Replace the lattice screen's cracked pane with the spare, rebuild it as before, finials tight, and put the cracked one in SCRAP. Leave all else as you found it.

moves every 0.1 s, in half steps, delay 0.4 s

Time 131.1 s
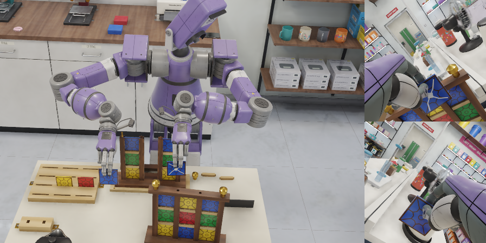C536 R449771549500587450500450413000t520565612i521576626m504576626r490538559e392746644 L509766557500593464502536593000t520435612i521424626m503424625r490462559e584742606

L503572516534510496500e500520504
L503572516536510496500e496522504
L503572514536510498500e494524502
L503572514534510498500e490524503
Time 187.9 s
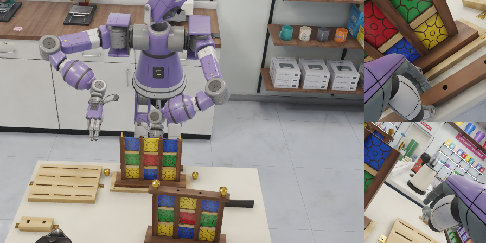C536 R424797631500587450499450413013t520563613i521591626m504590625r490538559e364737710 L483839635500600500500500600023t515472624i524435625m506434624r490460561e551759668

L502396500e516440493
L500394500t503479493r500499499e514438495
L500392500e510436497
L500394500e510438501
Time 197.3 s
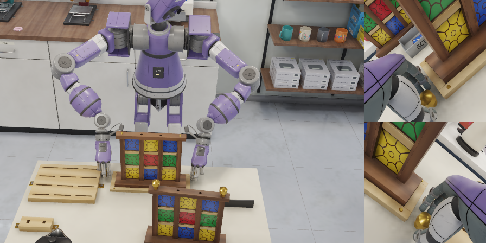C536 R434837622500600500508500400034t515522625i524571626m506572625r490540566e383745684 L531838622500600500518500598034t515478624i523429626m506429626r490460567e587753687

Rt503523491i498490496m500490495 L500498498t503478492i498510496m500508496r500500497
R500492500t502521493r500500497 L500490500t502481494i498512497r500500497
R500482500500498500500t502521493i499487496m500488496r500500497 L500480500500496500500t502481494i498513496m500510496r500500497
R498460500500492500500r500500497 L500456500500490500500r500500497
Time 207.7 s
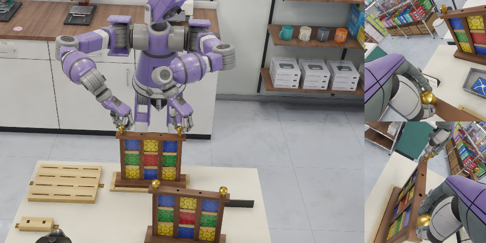C536 R454768611500600500596500473019t514530624i524561625m507566625r490543556e391720677 L511768610500600500418500557020t515471624i524435625m506436625r489457556e554716666

L500504500
L500504500
L500504500
hold
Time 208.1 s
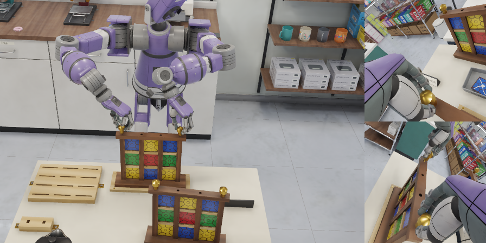C536 R454768611500600500596500473019t514530624i524561625m507566625r490543556e391720677 L512769610500600500418500557020t515471624i524435625m506436625r489457556e554717666

hold
hold
Rt502521493i499495499
hold
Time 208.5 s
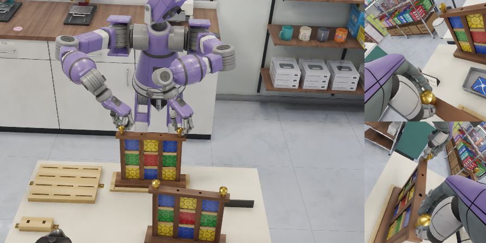C536 R454768611500600500596500473019t514530624i524561625m507566625r490543556e391720677 L512770610500600500418500557020t515471624i524435625m506436625r489457556e554717666

R500502500 Lt503479493m500507498
hold
R500502500
hold
hold
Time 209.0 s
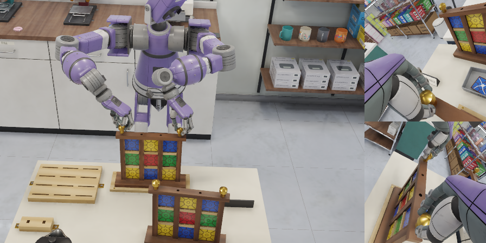C536 R454768611500600500596500473019t515530624i524562625m507566624r490543556e391720677 L512770610500600500418500557020t515471624i524435625m506436625r489457556e554717666

R500500500500516500500 L500500500500516500500
R500502500500532500500 L500500500500530500500
R500500500500538500500 L500500502500536500500
R500500500500538500500 L498500502500538500500
R500500498500538500500e493470514 L498500500500536500500
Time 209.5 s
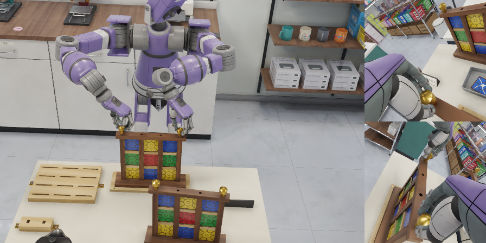C536 R454769611500600500596500473019t515530624i524562625m507566624r490543556e391721677 L512770610500600500418500557020t515471624i524435625m506436625r489457556e554717666

R502500498500538500500 L498500500500536500500
R502498500498536500500 L498500500500536502500
R502498500498538500500 L500500502500536502500e533500516
R502498500500538500500 L500498502500536500500
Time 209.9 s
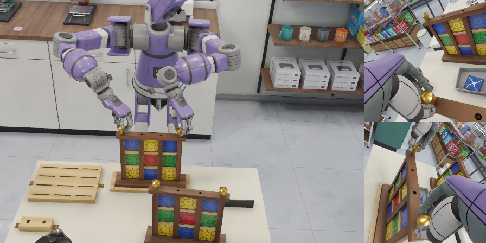C536 R454769611500600500586500449019t515530624i524562625m507566624r490543556e388717680 L512770611501600500435501576020t515471624i524435626m506436625r489457556e560718668

R500498498500538500500 L498498500500536500500
R500498498500538500500 L498500500500536500500
R502498500500538500500 L500500502500536500500
R502498500500538500500e520470499 L500498502500536502500e527504516
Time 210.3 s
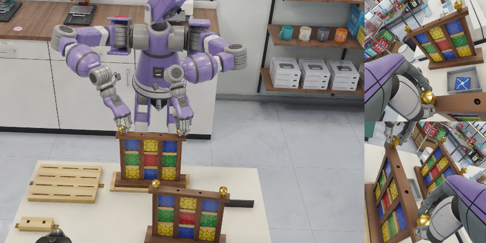C536 R454770611499600499568500427019t515530624i524561625m507566624r490543556e388711683 L512770611500600500459500591020t515471624i524435626m506436625r489457556e567718671

R502498498500538500500 L500498500500536502500
R502498498500538500500e515494491 L500498500500536500500
R500498500500540500500 L500498502500536500500
R500498498500540500500 L500498500500536500500
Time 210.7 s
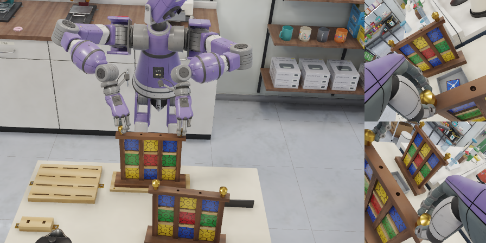C536 R454770611499600500545500410019t515530624i524561625m507566624r490543556e390705683 L512770611501600499485501599020t515470624i524435626m506436625r489457556e573719674

R500498498500538500500 L500498502500536500500
R500498500500536500500 L500498502500536500500
R500498500500538500500 L500498500500536500500t501480493e513504509
R500498498500538500500 L500498500500536502500
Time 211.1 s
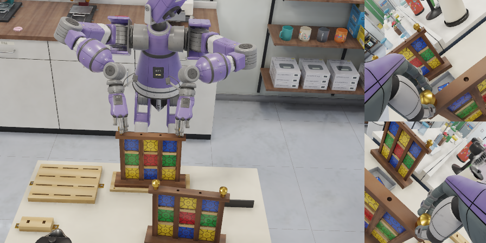C536 R455770611500600500517500401019t515530624i524561625m507566624r490543556e394702682 L512770611500600499513500599020t515471624i524435626m506436625r489457556e578721677

R500498500500538500500 L500498502500536502500
R500498500500538500500 L500498500500536500500
R500498498500538500500 L500498500500536498500
R500498500500538500500 L500498502500536500500
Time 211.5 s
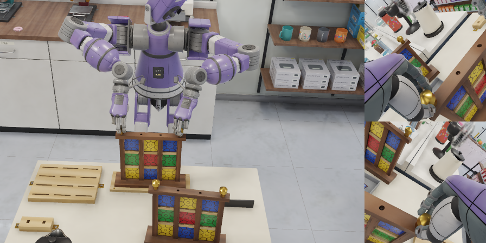C536 R455770610500600500488500401019t515530624i524561625m507566624r490543556e399700679 L512770611500600499540500592020t515471624i524435626m506436625r489457556e581722679

R500498500500536500500e537492490 L500500502500536500500e498506498
R500498498500538500500 L500500502500536500500
R500498500500538502500 L500498502500538500500
R500496500502538502500 L500498502500538500500
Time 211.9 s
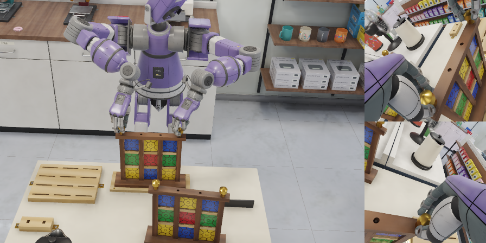C536 R455770610500600500460500408019t515530624i524561625m507566624r490543556e406699676 L512770611500600499563501578020t515470624i524435626m506436625r489457556e583725680

R500498500502538500500 L500500502500536500500
R500498500500538500500 L500500502500536498500
R498498500500536500500t503522493i499495498m498486495e532504492 L500498502500536498500
R498498500500536500500 L502500502500536500500
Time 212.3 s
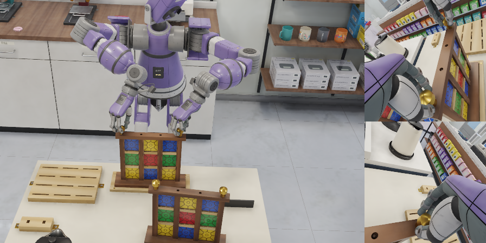C536 R455770610500600500436499423019t515530624i524561625m507566624r490543556e414699674 L512770611499600500582501557020t514470624i524435626m506436625r489457556e581727679

R500496500500534500500 L502500502500534500500
R500498500500522500500 L502498500500522500500
hold
L500500502
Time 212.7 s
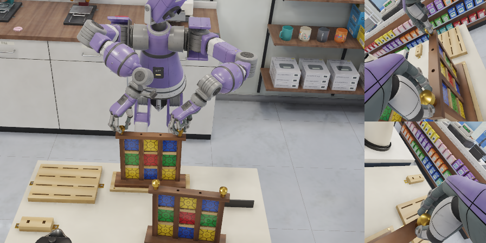C536 R454770610500600500416500445019t515530624i524561625m507566624r490543556e421700671 L512770611499600500594501533020t514470624i524435626m506436625r489457556e578730676

Rt500521492
R500498500
Lt504480493m500509496
Rt500516495i499496499m501490496 Lt503485496i499510497m500506498
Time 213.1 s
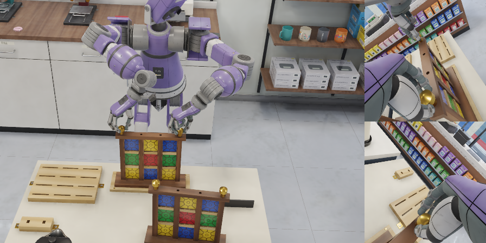C536 R454770609500600500408500460018t517530624i524562625m505566625r490543556e424701670 L512770611498600500599502516020t514470624i524435626m506435625r489457556e575731674

Rt500505499i500499500m500496499 Lt501495499i500503499m500502499
Rt500499500i500501500m500501500 L500500502500500498500t500501500i500499500m500499500
Rt500499500i500501500 Lt500501500i499499500m500499500e500490502
Rt500499500i500502500m500502500 Lt500502500i499498500m500498500
Rt500498500i500503500m500502500 Lt500502500i500498500m500498500
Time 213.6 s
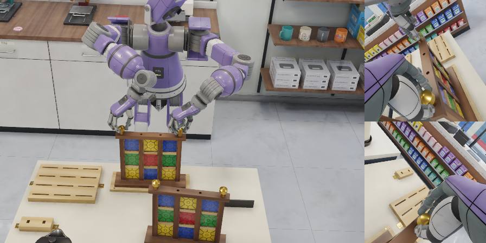C536 R454770610500600500408500460019t516530624i524562625m505566625r490543556e424701670 L512770611499600500599501517020t514470624i524435626m506435625r489457556e575731674

Rt500495500i500506500m500505500r500499502 Lt500505500i500496500m500495500r500501502
Rt499495500r500499505 Lt501504500r500501505
Ri500504500m501502500r500499505 Lr501503506
Rm501499500r500499506 Lr501502507
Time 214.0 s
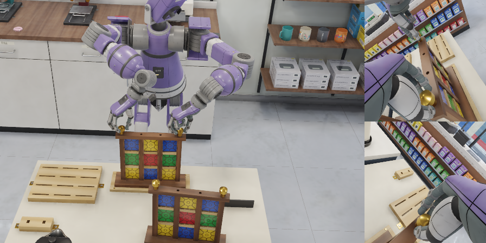C536 R454769609500600500408500460023t517528624i524564625m505568625r490543556e425701670 L512770611499600500599501517024t514473624i523433626m506433626r489457556e575730674

Rr500499505 Lm500501500
Rt499500500i499501500r500499504 Lr500500504
hold
R498502504
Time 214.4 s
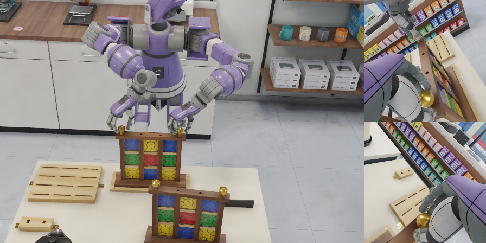C536 R454769610500600500408500460033t516523624i524569625m505573625r490542560e425701670 L512771611499600500599501517033t514477624i523429626m506428626r490459560e575730674

R496504506 L500500498
R496504504
L500500498
hold
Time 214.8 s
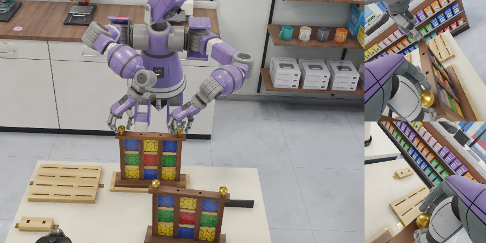C536 R454769610500600500408500460033t515523624i524571625m506571625r490541565e425701670 L512770611499600500599501517033t515477624i523429626m506429626r490460566e575730674

hold
R500500500500498500500t500501500i500499500m500499500 L500500500500496498500i500502500m500501500
R500500500498494500500t500505499m500498500 L500500500500494498500t500499501i500501500
R500500500498492500500t500501500m500499500 L500498500500494500500
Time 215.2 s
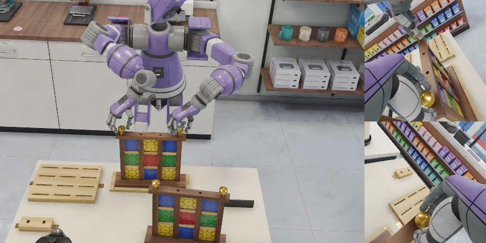C536 R454770610500600500408500460033t515523624i523571625m506571625r490541566e424701670 L512770611499600500599501517033t515477624i523429626m506429626r490460566e575730673

R500500500500488500500 L500498502500488502500t500499500
R500500500502456500500e467484514 L500500500500456500500
R500498500500422500500 L500500500500422500500
R498498502500412500500 L498498502500410500500
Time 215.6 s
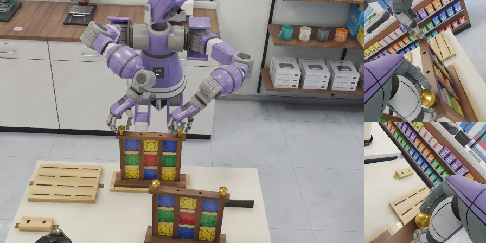C536 R454770610500600500409500458031t515524624i523570625m506570625r490541566e423701670 L512771610500600500598500519032t515477624i523430626m506430626r490460566e575730674

R498500502500410500500 L498498502500410502500
R500500498500410498500e422510529 L498500500500412502500
R500500498500406498500 L500502500500406502500e485484491
R500500500500406500500 L500498498500404500500
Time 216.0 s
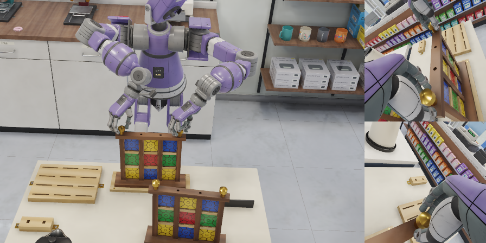C536 R454770610500600500428500431031t515524624i523570625m506570625r490541566e416699673 L512771610501600500587500550031t515476624i523430626m506430626r490460566e580727677

R498502500500412500500e445530521 L500502498500410500500
R498496498500418498500 L498496498498416500500
R500500498500422498500 L500502500500420500500
R500500498500422498500e476562496 L500500500502420500500e440486468
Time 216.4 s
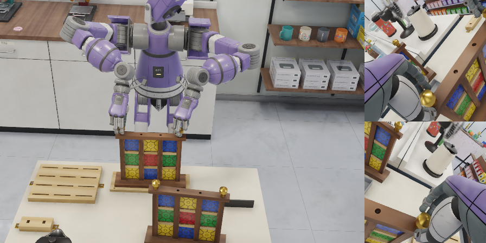C536 R454770610500600500490500400031t515524624i523570625m506570625r490541566e398701680 L512770611500600500535500594031t515476624i523430626m506430626r490460566e581721679

R500500498500422500500e485580485 L500500498502420500500e432478470
R498502498500418500500e502588476 L500500498502416500500
R498502500500408500500e528580464 L500502500502408500500e416488471
R500502500500412500500 L500502502502414500500e417476479
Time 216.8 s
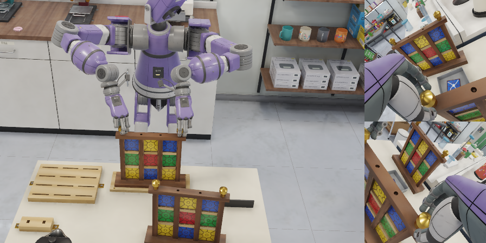C536 R454770611500600500551500414031t515524624i523570625m506570625r490541566e389708683 L512770611500600499472501596031t515476624i523430626m506430626r490460566e571720673

R500502500500450500500 L500498500500454498500
L500496502500486498500
hold
R502498500
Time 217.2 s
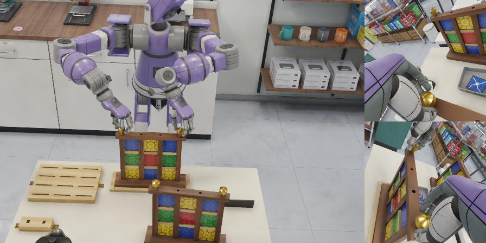C536 R454770610500600500592500462031t515524624i523570625m506570625r490541566e389726678 L512771610499600500419499559031t515476624i523430626m506430626r490460566e555716666

L498502498
hold
R500500498 L500500500
hold
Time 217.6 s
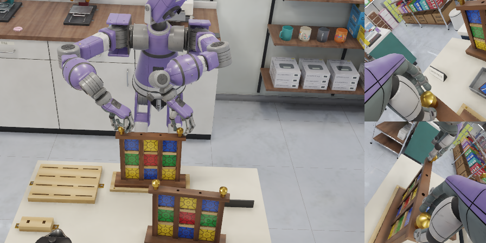C536 R454770611500600500598500483031t515524624i523570625m506570625r490541566e393728675 L512770611500600500409500541031t515476624i523430626m506430626r490460566e549714665

hold
hold
R500500500500504500500t500504500i500497500m500496500 L500500500500502500500t500496500i500506500m500505500
R500500500500506500500t500510500i500491500m500490500 L500500500500506500500t500490500i500511500m500511500
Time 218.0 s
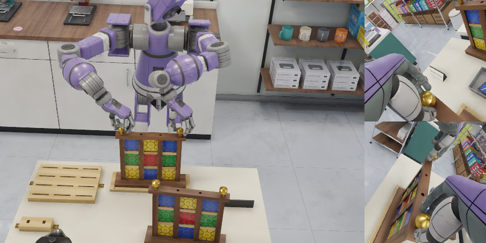C536 R454770610500600500598500482031t515524624i523570625m506570625r490541566e394728675 L512770611500600500409500541031t515476624i523430626m506430626r490460566e549714665

R498500500500506500500t500510500i500489500m500489500 L500500500500508500500t500497499i500502499m500502499
R500500500500512500500t501504498i500501499m500501499 L500500500500514500500t501492498i500502498m500501498r500500498
R500502500500544500500t502513495i499499498m500498497r500500498 L502500498500544502500t502483495i499506497m500504497r500500497
R500502500500578500500t503521492i499495497m500494495r500500497 L502498498500576500500t502479493i499509497m500508496e568490524
R502498502498590500500i499492498 L502498502498588500500m500507497r500500497
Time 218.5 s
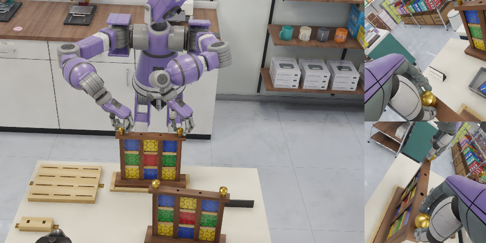C536 R454770610500600500598500480025t515527625i523567625m506566625r490541566e393728675 L512770611500600500410500543024t515474625i524435626m506435626r490460566e549714665

R504498502498588500500t503520494i499490498m500490497r500500497 L502498502500588500500t501479493i498511497m500509496r500500497
R504498500500588498500t503519494r500500497 L502498498500590500500t501480494e572506536
R502498500500590498500e512478495 L502498498500590502500r500500497
R502498500500590500500r500500497 L502498500500590502500m500509497
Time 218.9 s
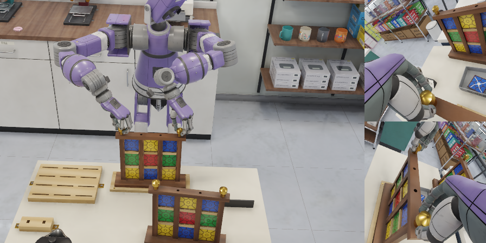C536 R453770610499600500586501449021t514530623i523566625m506565624r490541564e388726679 L511771610500600500429500570021t516471624i524435625m506436624r490460563e557713668

R502498498500592502500 L500498500500592500500r500499497
R502498498500592502500 L500498500500592500500e538520524
R502498498498592502500t504520493r500501498 L500498500500590502500
R500498498498590502500 L500498500500590502500t500480493r500499499
